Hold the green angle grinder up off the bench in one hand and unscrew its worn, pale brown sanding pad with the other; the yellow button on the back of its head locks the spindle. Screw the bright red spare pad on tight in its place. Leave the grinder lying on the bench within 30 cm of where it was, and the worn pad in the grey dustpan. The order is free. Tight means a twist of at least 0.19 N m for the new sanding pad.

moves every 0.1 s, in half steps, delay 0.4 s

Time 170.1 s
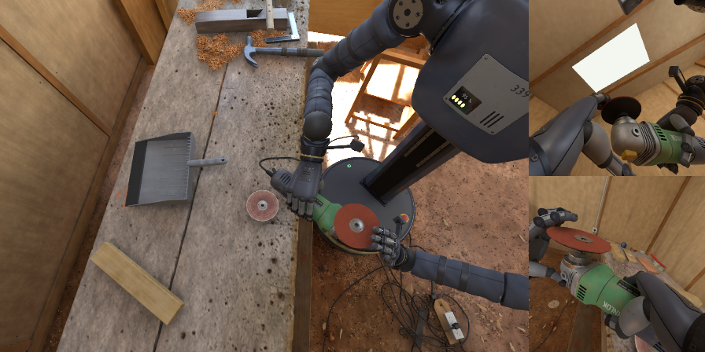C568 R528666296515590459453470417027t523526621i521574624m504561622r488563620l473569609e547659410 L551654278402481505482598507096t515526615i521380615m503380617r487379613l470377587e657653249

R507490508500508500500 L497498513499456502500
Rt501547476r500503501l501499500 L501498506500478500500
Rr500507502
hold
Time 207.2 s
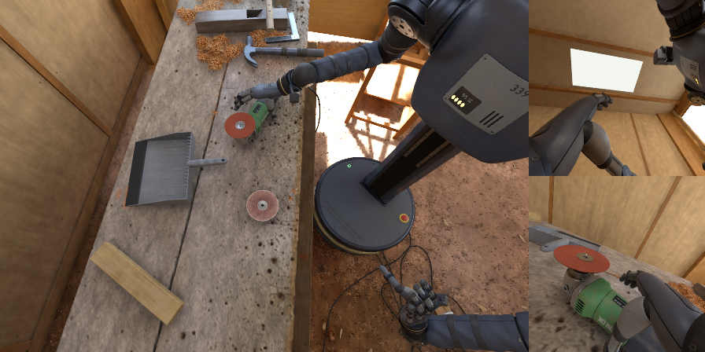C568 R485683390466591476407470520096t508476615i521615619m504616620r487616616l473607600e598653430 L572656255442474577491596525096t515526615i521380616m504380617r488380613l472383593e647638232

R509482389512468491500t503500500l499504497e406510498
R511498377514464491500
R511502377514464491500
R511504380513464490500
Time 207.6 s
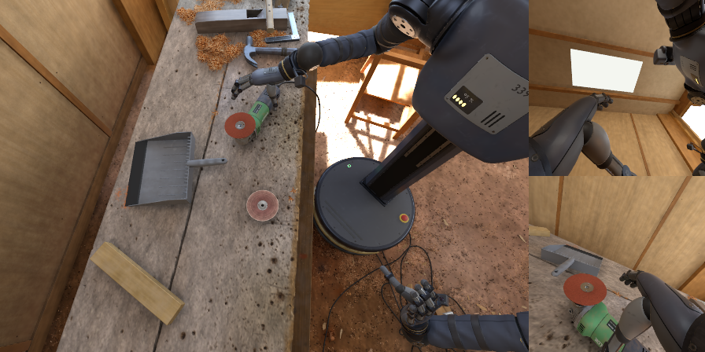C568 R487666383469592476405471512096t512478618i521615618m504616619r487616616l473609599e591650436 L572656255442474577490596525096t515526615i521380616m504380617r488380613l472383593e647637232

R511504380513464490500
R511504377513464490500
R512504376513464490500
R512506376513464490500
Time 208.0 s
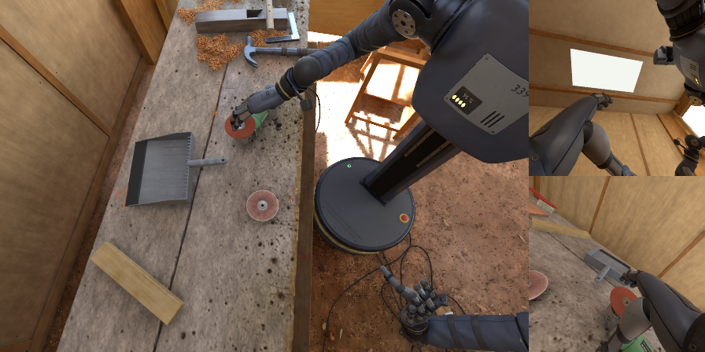C568 R490666354483597480404479481096t515478618i521615618m504616619r488616616l472611597e564654430 L572656255442474577490596525096t515526615i521380616m504380617r488380613l472383593e647638232

R512510379513464490500
R511520383511466489500
R509542403509472492500
R507570442504484495500
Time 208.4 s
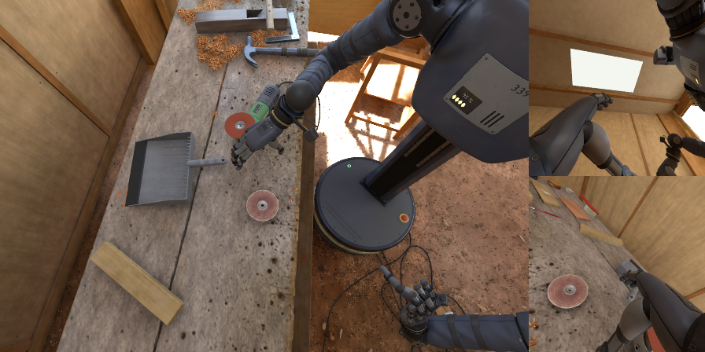C568 R492667327495599488412490454096t515478618i521615618m504616619r488616616l472611597e543656412 L572656255442474577491596525096t515526615i521380616m504380617r488380613l472383593e647638232

R503580477500494497500
R501570496
R500546500
R502522501
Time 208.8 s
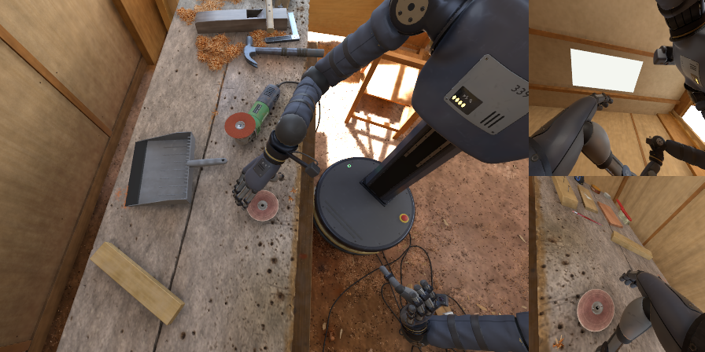C568 R494676308503600496422500437096t515478618i521615618m504616619r488616616l472612597e536657396 L572656254442474577491596526096t515526615i521380616m504380617r488380613l472383593e647638232

hold
hold
hold
hold
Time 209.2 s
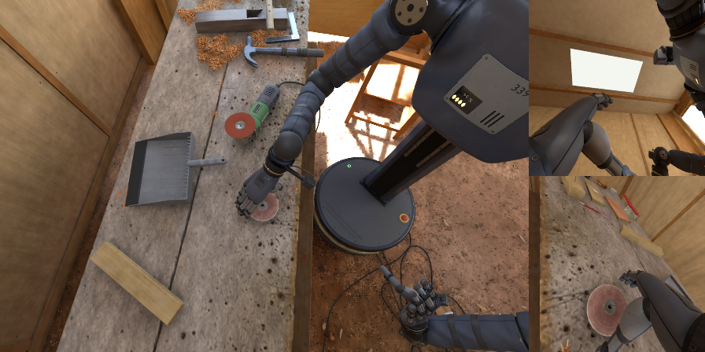C568 R494686307503600496423500436096t515478618i521615618m504616619r488616616l472612597e539659397 L572656255442474577491596525096t515526615i521380616m504380617r488380613l472383593e647638232

hold
R498500499
hold
R498500499
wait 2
R498504499
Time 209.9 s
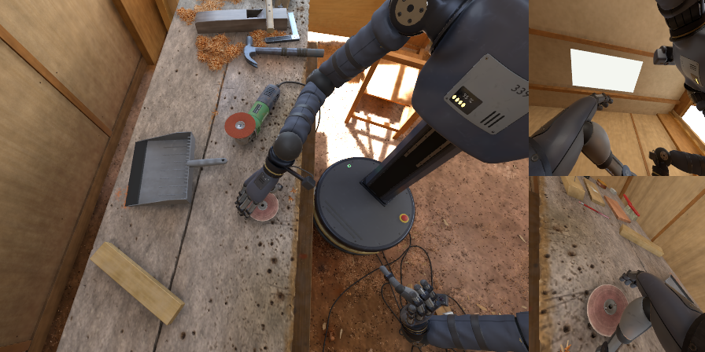C568 R494687307503600495423500437096t515478618i521615618m504616619r488616616l472612597e540659397 L572656255442474577490596526096t515526615i521380616m504380617r488380613l472383593e647638232

R500510497
R500518497
R500524497498500499500
R500522497
R500518497
R498512499
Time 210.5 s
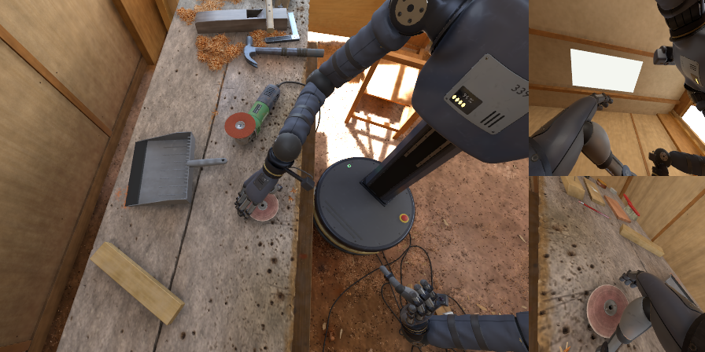C568 R493688306503600495423499437096t515478618i521615618m504616619r488616616l472612597e540659397 L572656255442474577490596526096t515526615i521380616m504380617r488380613l472383593e647638232

R500508500
R500504500
hold
hold
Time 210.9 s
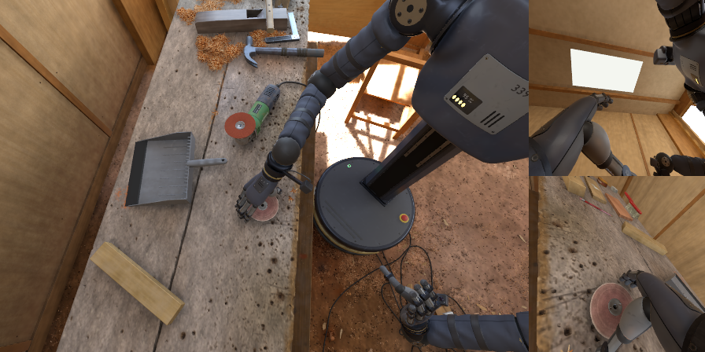C568 R493692306504600495423500437096t515478618i521615618m504616619r488616616l472612597e541660397 L572656255442474577490596525096t515526615i521380616m504380617r488380613l472383593e647638232

Rt500504502i500497502m500496502r500495503l500491506
Rt500505503i500496503m500495503l500490507
Ri500496503r500495503
Rt500504502i500495503m500496503r500495503l500496502
Rt500504502i500494503m500496502r500495503l500497502
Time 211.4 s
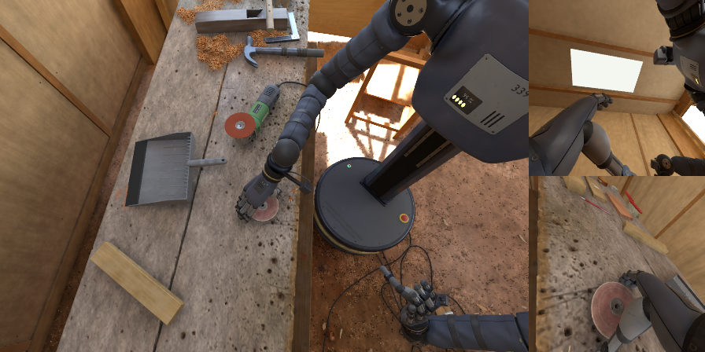C568 R493693306504600495423499437096t515478618i521615618m504616619r488616616l472611597e542660397 L572656255442474577490596525096t515526615i521380616m504380617r488380613l472383593e647638232

Rt500504502i500494503m500495503r500495502
Rt500503502i500495502m500495502r500494501l500502499
Rt500504502i500496502m500495501r500495500l500500501
Rt501500500i500501500m500495500r500495500l500498501
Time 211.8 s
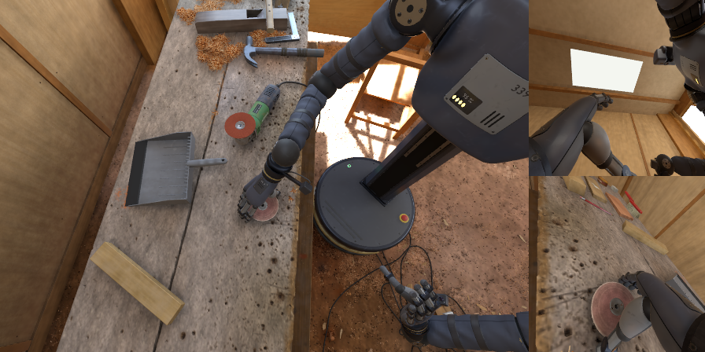C568 R493693306504600495423499437096t515484621i521610622m504610623r488610620l472600604e542660397 L572656255442474577490596526096t515526615i521380616m504380617r488380613l472383593e647638232

Rm500495500r500496500
Rm500495500r500495500l500496502
Rm500495500r500495500l500495502
Rt499500500m500495500r500495500
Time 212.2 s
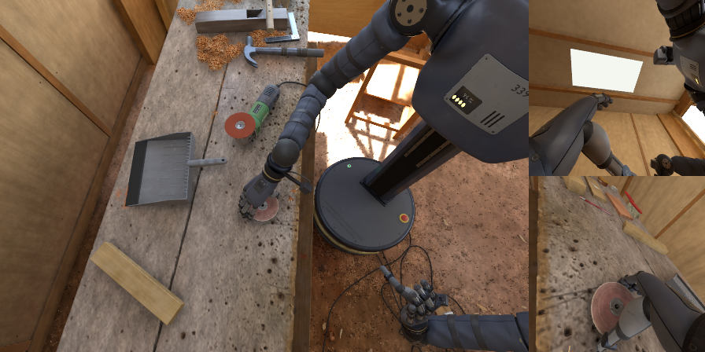C568 R493693306504600494423499437096t515486622i521606624m504604625r488603622l472600605e542660397 L572656255442474577490596525096t515526615i521380616m504380617r488380613l472383593e647638232

Rt499514504i500497501m500499500r500501500l500504498
Rt499523505i500493502m500498500
Rt500531505i500489503m500496501
Ri500488504m500492501
Rt501525503i499487504m500490501r500499500
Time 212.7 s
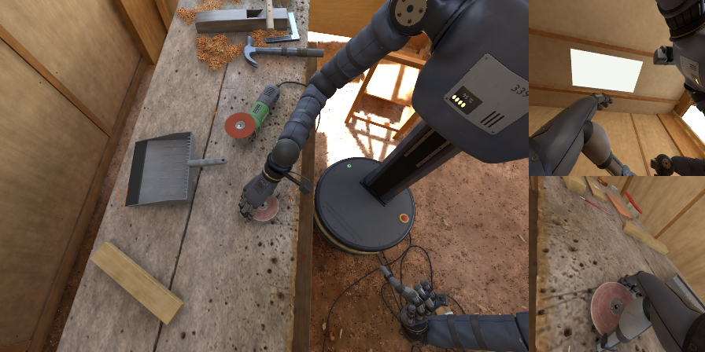C568 R493693306504600495423499437096t516485622i521607624m504598625r488595622l472592608e542660397 L572656255442474577490596526096t515526615i521380616m504380617r488380613l472383593e647638232

hold
Ri499485504
hold
hold
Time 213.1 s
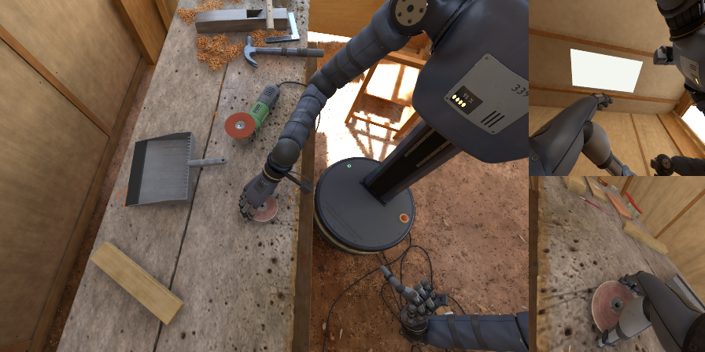C568 R493693306504600495423500437096t515491624i522607624m504601625r488599622l472599605e542660397 L572656255442474577490596525096t515526615i521380616m504380617r488380613l472383593e647638232

R500498500
R500492500
R500484500
R500474500
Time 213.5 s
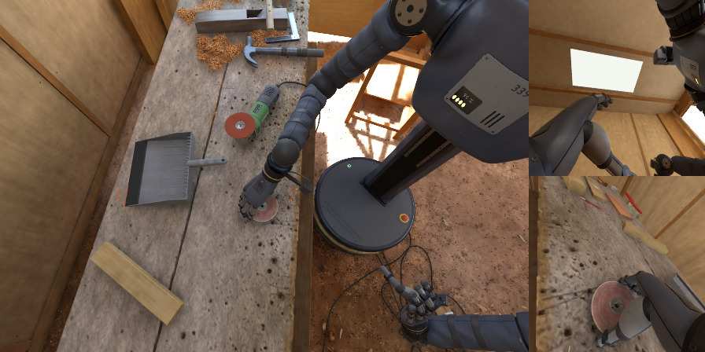C568 R493693306504600494423499437096t516491624i521606624m503600625r488598622l472599605e542660397 L572656255442474577490596525096t515526615i521380616m504380617r488380613l472383593e647638232

R500460500
R497446500
R488424503500502500500
R474410511500504500500
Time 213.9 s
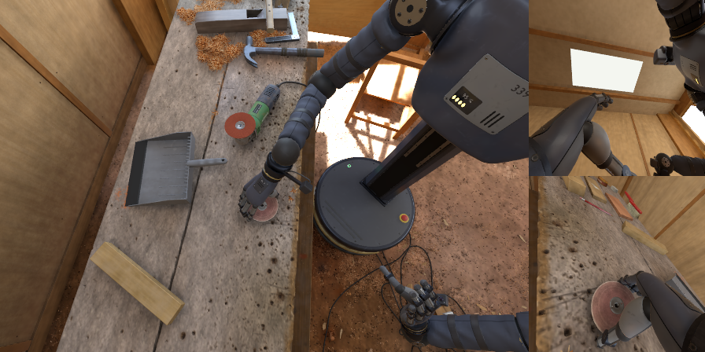C568 R493691306504600495423500437096t516491624i521606624m503600625r488598622l472599605e541660397 L572656255442474577491596526096t515526615i521380616m504380617r488380613l472383593e647638232

R445428523499512502500t499524503m501490500
R417460532499518502500
R402482539500522503500
R397492539499522504500
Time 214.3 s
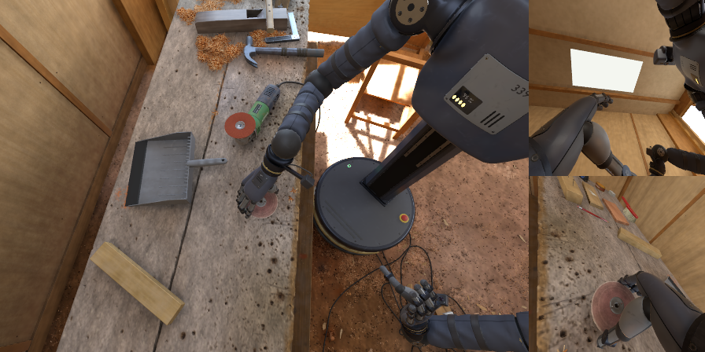C568 R491677306504600494422499437096t516491624i521606624m503600625r488598622l472599605e535657395 L572656255442474577490596526096t515526615i521380616m504380617r488380613l472383593e647638232

R397496539499522504500
R400498539499522504500
R400496539499522504500
R400498539498522503500
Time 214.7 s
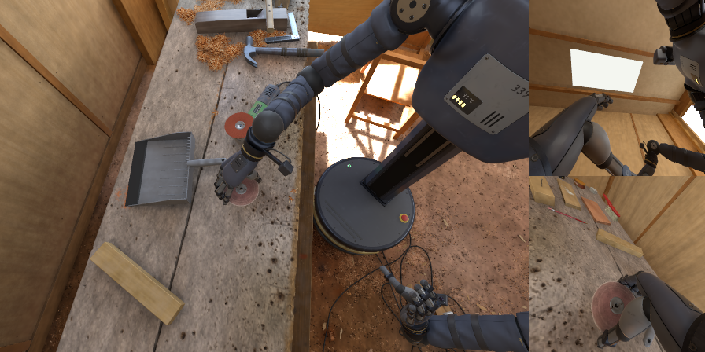C568 R473669314501600494414498449096t515491624i521606624m503600625r488598622l472599605e529652395 L572656255442474577491596525096t515526615i521380616m504380617r488380613l472383593e647638232

R400498539498524503500t500523503i498486503
R400496539499524504500
R400496539501522506500
R400498539499522504500
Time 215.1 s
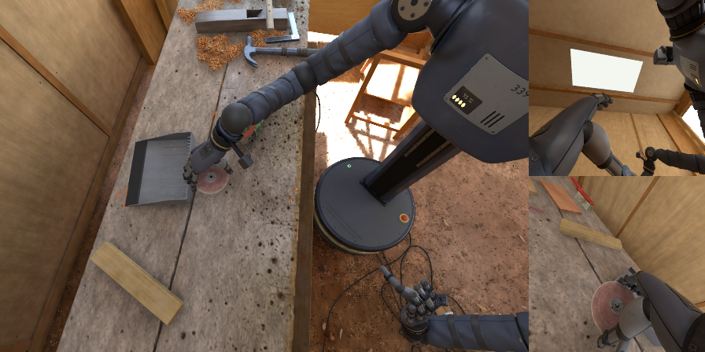C568 R454669321498600493408496462096t515491624i521606624m503600625r488598622l472599605e524649394 L572656255442474577490596525096t515526615i521380616m504380617r488380613l472383593e647638232

R397500539499522504500
R401508537499522504500
R419534531499520504500
R437562523499514504500
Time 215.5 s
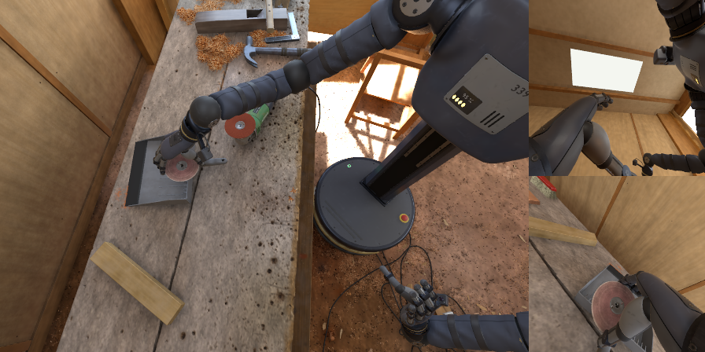C568 R429668331495600493402493480096t515491624i520605624m503600625r488598622l472599605e516641388 L572656255442474577491596525096t515526615i521380616m504380617r488380613l472383593e647638232

R466578512499508504500
R489576504
R500560500
R501538498502500501500
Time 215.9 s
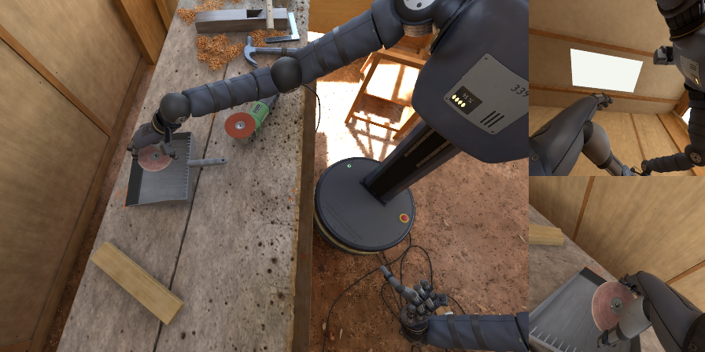C568 R409673339492599493401491495096t515491624i520605624m503600625r488598622l472599605e509632379 L572656255442474577491596525096t515526615i521380616m504380617r488380613l472383593e647638232

R501518498
hold
Rt500522503m502491501r500499500
hold
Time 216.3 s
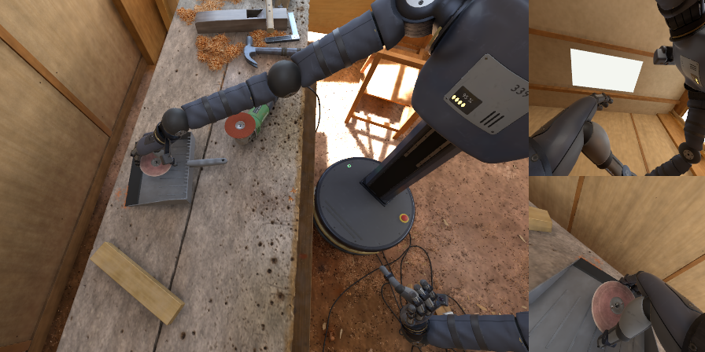C568 R406687341490599492401490497096t515491624i520605624m503600625r488598622l472599605e509631375 L572656255442474577491596525096t515526615i521380616m504380617r488380613l472383593e647638232

R500500500
R500502500t500521503r500496501
R500504500
R502506501
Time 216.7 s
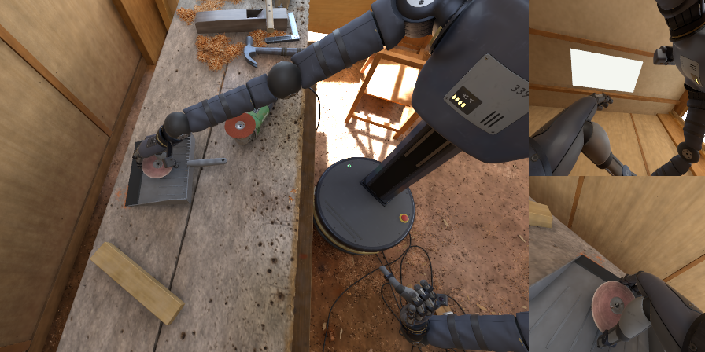C568 R406689340490599493401490497096t515491624i520605624m504600625r488598622l472599605e509631375 L572656255442474577491596526096t515526615i521380616m504380617r488380613l472383593e647638232

R502506501
R500506500
R500504500
R500504500
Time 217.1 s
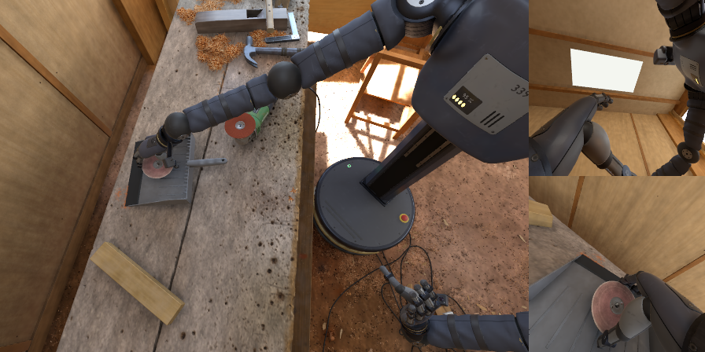C568 R406690340490599493401490497096t516491624i521604624m504600625r487597622l472599605e509631374 L572656255442474577491596526096t515526615i521380616m504380617r488380613l472383593e647638232

R502508501
R502506501
R502506501499502502500
R500508503
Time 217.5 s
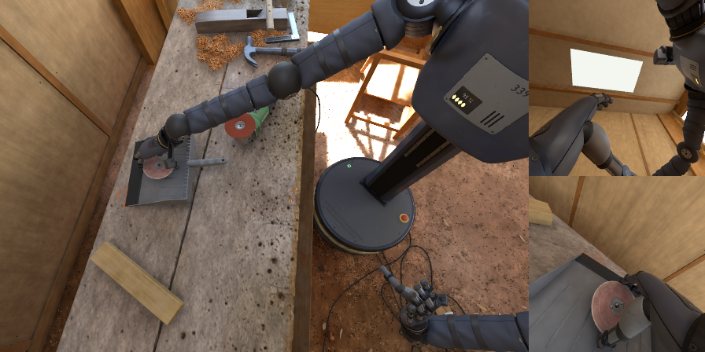C568 R406691340490599493401490497096t516491624i521604624m504600625r487596622l472599605e509630374 L572656255442474577491596526096t515526615i521380616m504380617r488380613l472383593e647638232

R500500500500500500500
hold
hold
hold
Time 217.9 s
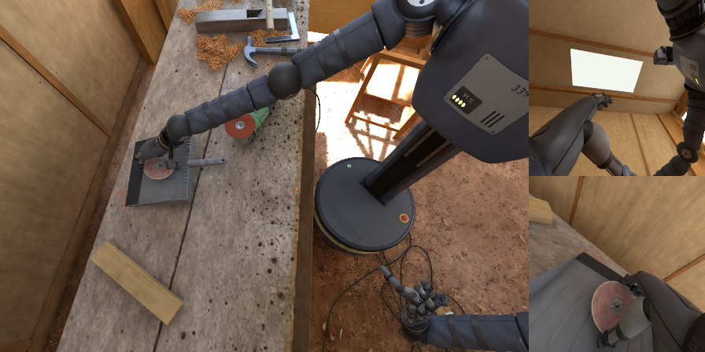C568 R406692340489599493401489498096t516490624i521604624m504600626r487596622l472599605e509631374 L572656255442474577490596525096t515526615i521380616m504380617r488380613l472383593e647638232

Ri500488503m500491500r500498500
hold
Rt499517503i500490503m500493500r500499500
Rt500507501i499496501m500497500
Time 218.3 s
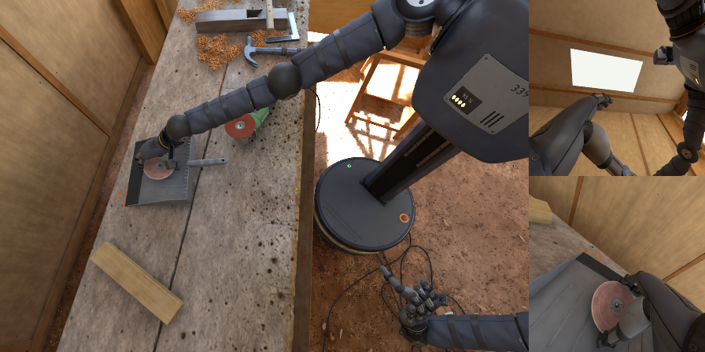C568 R406692340490599493401490498096t516490624i521604624m504600626r487596622l472599605e509631374 L572656255442474577491596526096t515526615i521380616m504380617r488380613l472383593e647638232

Rt500499500i499500500m501501500r500501500l500501500
Rt500498500i499502500m501502501r500502500l500502499
Rt500498499i500503499m501504500r500504500l500503498
Rt500498499i500503499m500504500r500505500
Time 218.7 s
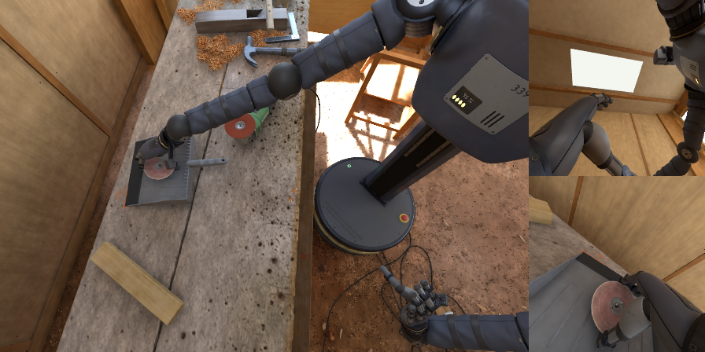C568 R406692340490599493401489498096t516490623i521605624m504600625r487596622l472599605e509631374 L572656255442474577490596526096t515526615i521380616m504380617r488380613l472383593e647638232

Rt500493496i500509495m500511496r500514496l499515490
Rt500490494i500513492m500511495r500514495
Rt499492495i500507495
Rt499497498i501503497r500505498l500503497
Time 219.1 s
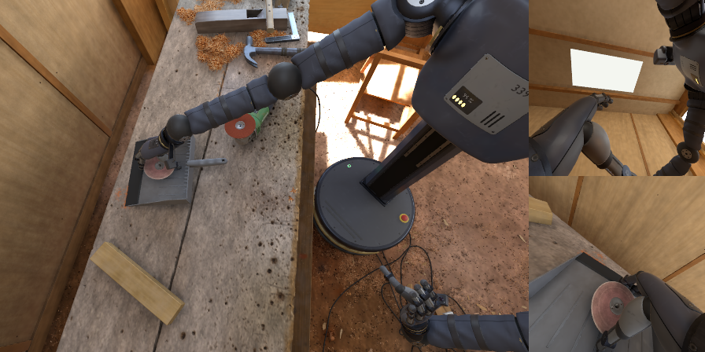C568 R406692340489599492401489498096t516485622i521607624m505603626r487599622l473599605e509631374 L572656255442474577490596525096t515526615i521380616m504380617r488380613l472383593e647638232

Rt499501501i501501499l500499500
Ri501502498
Rt500502500i500503498l499502499
hold
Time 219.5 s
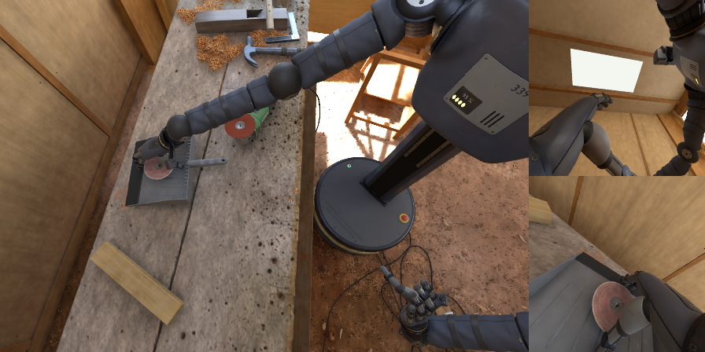C568 R406692341490599493401489498096t515476617i520614620m504614621r487613617l472613596e509631374 L572656255442474577491596525096t515526615i521380616m504380617r488380613l472383593e647638232

hold
Ri500503497
Rl500501499
hold
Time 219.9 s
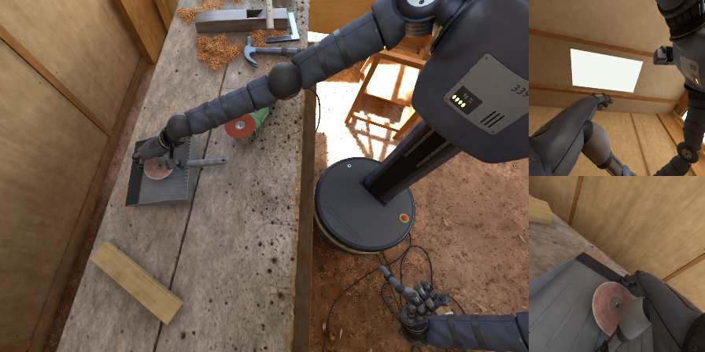C568 R406692340490599493401489498096t515478618i521612622m504614621r487615617l472609599e509631374 L572656255442474577490596526096t515526615i521380616m504380617r488380613l472383593e647638232

hold
R500488500
R500470500
R500448503
R502428501
R504412501
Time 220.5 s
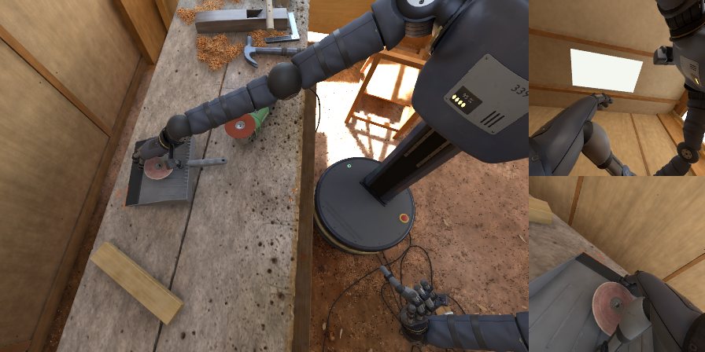C568 R406692340490599493401489498096t515480618i521611622m504614621r487615617l472610598e509631374 L572656255442474577491596526096t515526615i521380616m504380617r488380613l472383593e647638232

R509404502500500503500
R527412508500500513500
R549424515500500520500
R571438519499500524500
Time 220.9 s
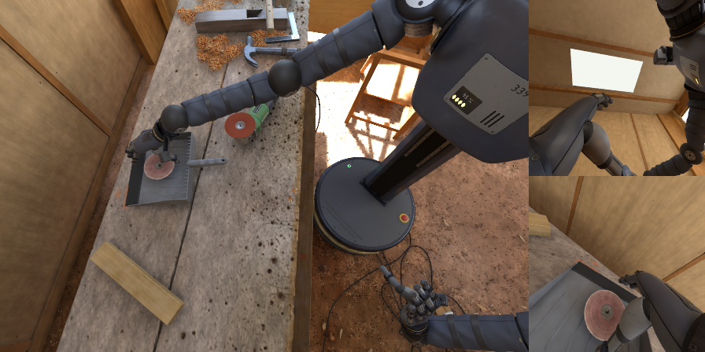C568 R407676341489599493401489498096t515480618i521611622m504614621r487615617l472610598e509632379 L572656255442474577491596525096t515526615i521380616m504380617r488380613l472383593e647638232

R581448522498500529500
R581460519500500530500
R572464517499500527500
R555474514499500522500
